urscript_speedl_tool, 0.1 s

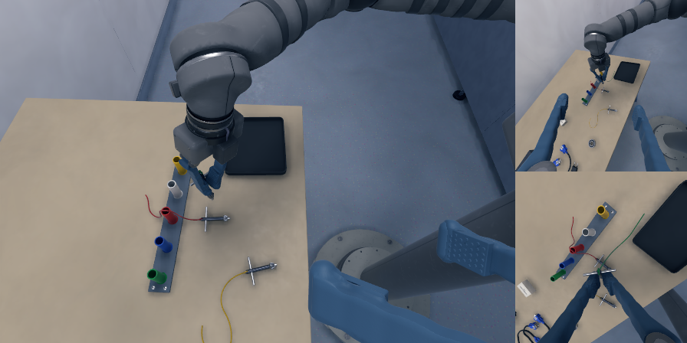R -95 472 230, -16 98 -13, 67 20 71, 5. L 97 198 36, -52 68 52, 86 41 31, 124. Camera 606, -1 88 48, 100 1 0

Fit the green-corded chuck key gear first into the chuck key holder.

speedl(in_tool([0.093, -0.034, 0.028, -0.12, 0.56, -0.44]), a=5) # right
rq_move(254) # right
speedl(in_tool([0.000, 0.000, 0.000, 0.00, 0.00, 0.00]), a=5) # left
rq_move(0) # left
